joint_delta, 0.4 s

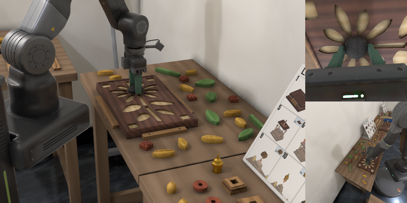R joints 15 40 113 0 27 24, 387 -157 41, 0 0 -100, -64 -76 0, 54. Torso joints 424. Camera -822 -928 679, 78 45 -44, 50 -86 0

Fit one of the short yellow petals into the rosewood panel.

R500497500501503499514
